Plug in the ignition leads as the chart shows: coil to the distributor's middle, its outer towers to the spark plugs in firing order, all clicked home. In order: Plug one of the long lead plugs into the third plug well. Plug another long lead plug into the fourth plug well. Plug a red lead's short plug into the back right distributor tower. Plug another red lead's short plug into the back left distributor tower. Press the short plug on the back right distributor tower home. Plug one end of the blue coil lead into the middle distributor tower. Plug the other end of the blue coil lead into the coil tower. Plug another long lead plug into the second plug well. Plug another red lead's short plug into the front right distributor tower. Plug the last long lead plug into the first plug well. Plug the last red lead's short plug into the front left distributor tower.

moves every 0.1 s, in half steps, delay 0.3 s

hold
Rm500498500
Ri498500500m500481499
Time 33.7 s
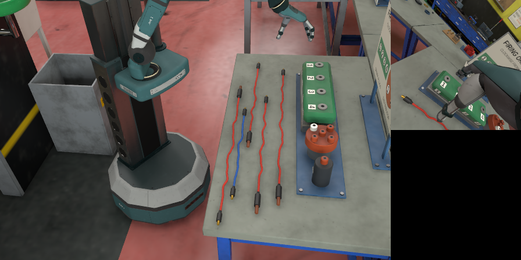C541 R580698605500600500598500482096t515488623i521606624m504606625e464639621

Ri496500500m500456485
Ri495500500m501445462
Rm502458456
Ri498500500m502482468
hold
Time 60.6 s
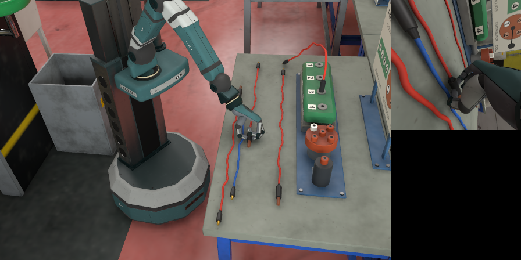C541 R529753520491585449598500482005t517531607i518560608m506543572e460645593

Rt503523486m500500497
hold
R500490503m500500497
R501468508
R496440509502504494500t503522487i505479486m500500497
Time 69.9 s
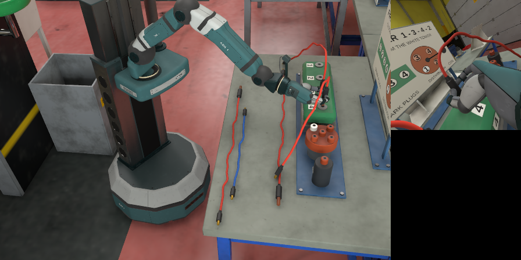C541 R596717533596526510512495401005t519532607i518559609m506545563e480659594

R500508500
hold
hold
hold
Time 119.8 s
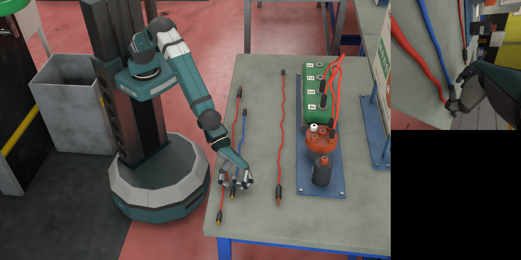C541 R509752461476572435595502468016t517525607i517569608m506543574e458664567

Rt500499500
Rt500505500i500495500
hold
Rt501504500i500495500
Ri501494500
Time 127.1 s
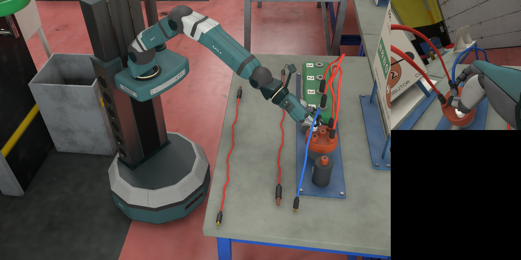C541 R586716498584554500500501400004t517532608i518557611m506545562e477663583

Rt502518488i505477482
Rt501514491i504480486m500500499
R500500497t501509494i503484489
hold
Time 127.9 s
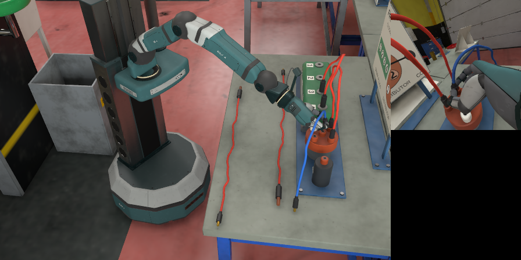C541 R588717497585553500500500400004t517532608i518557611m506545561e478666582

hold
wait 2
R498498499500498507500
R498498499499496514500
R497500498497492520500
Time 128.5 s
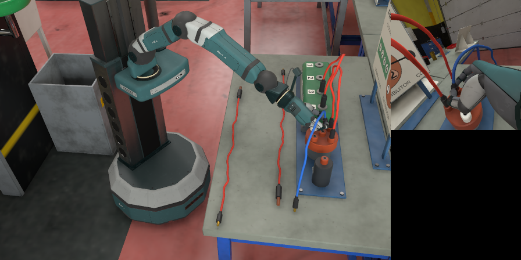C541 R588717497585553500500500400004t518531608i518556611m506545562e478666582

R497500498498492523500
R497500498498492519500
R498500499498494516500
hold
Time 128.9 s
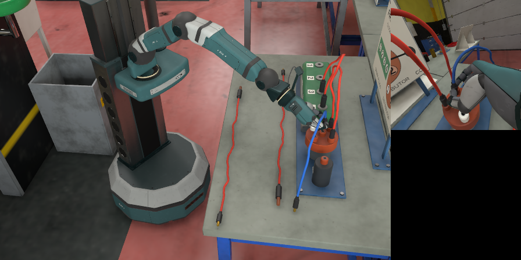C541 R587717497580561502504499400004t518531608i518556611m506545562e478666581

R500500500499498504500
hold
R498500499500500500500
hold
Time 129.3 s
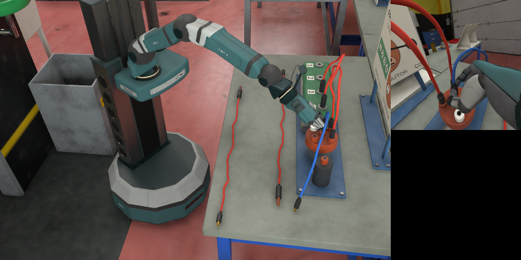C541 R587718497572569505508499400004t518531608i518556611m506545562e479668580

hold
R500502500494498501500t499510494
R500504500492496501500
R500508500492496501500
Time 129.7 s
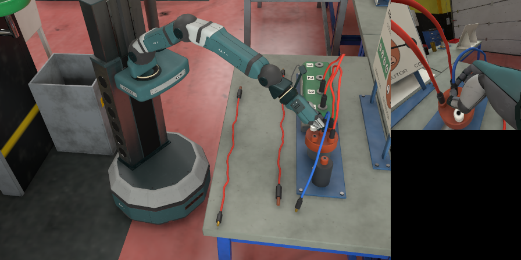C541 R586718497572569505508499400004t518531608i518556611m506545562e479668580

R500512500494498501500
R500514500496498499500
R500512500
R500508500500500500500t499511493i504483488
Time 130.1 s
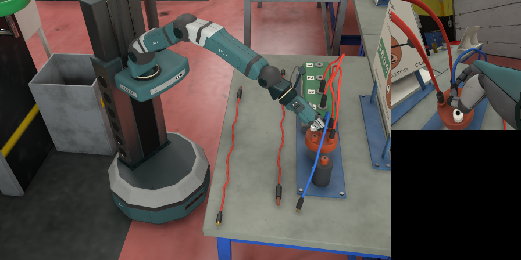C541 R586719497571570504511495401004t518531608i518556611m506545562e479668581

Rt499513491i504481486
R500506500t500515490i505479484
Rt500518489i505477483
Rt500520487i505476480
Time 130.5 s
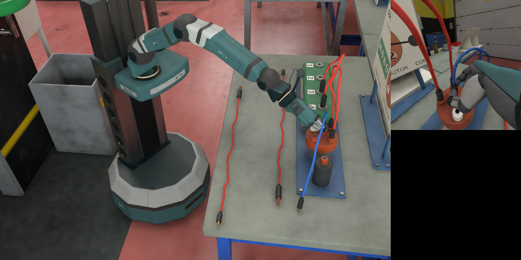C541 R586720497572570503511493401004t518531608i518556611m506545562e479668580

hold
R500508500t501521486i506475479
R500516500
R500526500
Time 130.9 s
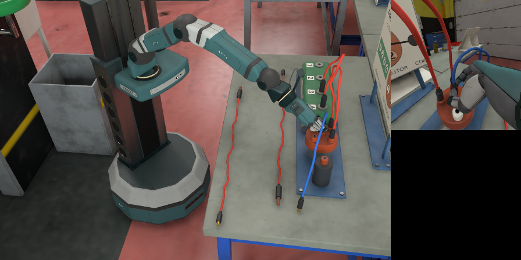C541 R586721497572570503511493401004t518531608i519556611m506545562e479668580

R501530498t501522485
R500532500
R500530500
hold
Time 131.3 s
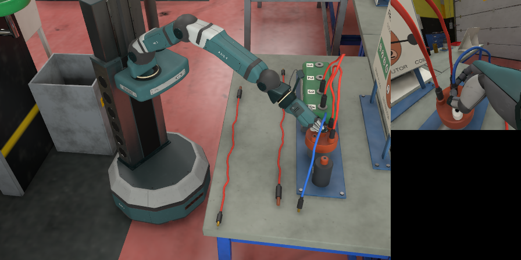C541 R586722497572569503511493401004t518532608i518557610m506545562e479668580

R500522500t501522485i506475480
hold
hold
R500514500
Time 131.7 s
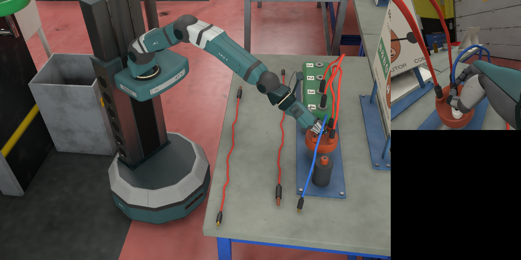C541 R586723497572569503511492401004t519532608i518557610m506545562e479669580

R502506501
R502500501
R500494500
R500492500
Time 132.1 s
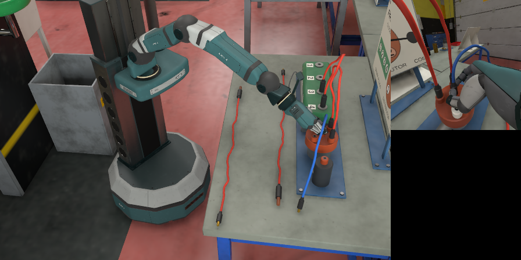C541 R586723497572570503511493401004t519532608i518557610m506545562e479669580

hold
hold
R500494500t500513493i503484490
Rt500501499i500498499
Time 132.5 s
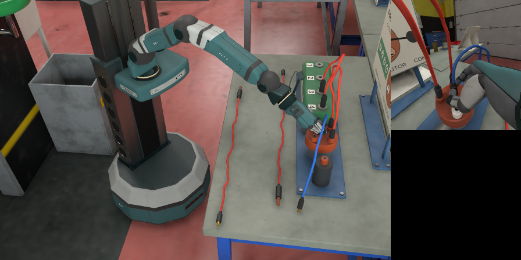C541 R586723497571570504511493401004t519532608i518556611m506545562e479669580

Rt500498500i499502500
Rt501496500i499504500
Rt499491499i499512498m500499502
Rt499490499i499512497m500498507
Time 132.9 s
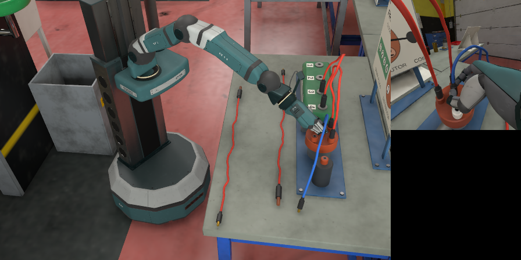C541 R586723497572570503511493401004t519532609i519557611m506545562e479669580

Rt499498498i500507497m500499508
Rt499503499i500501499m500499507
R490496500i500498500m500500505
R470486500500502500500m500500504
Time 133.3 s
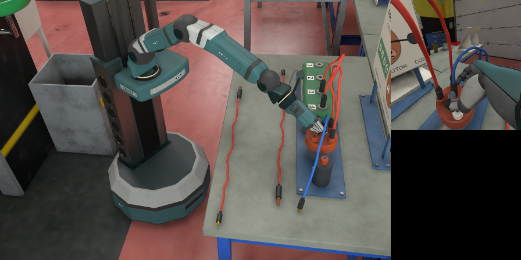C541 R586722497572570503511493401017t518523608i517567609m506544565e479668580

R456478499500504500500
R452476497500504500500
R464482498502504501500t500501499
R481492498
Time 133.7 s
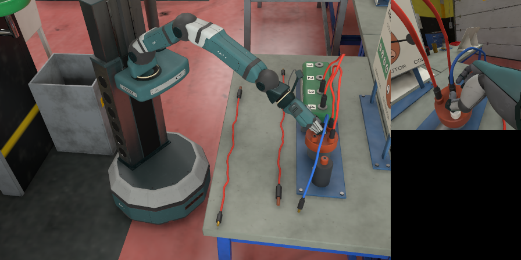C541 R584721497572570503511493401015t517526607i517568608m506543573e477666581

hold
R500500500500500500500
hold
hold
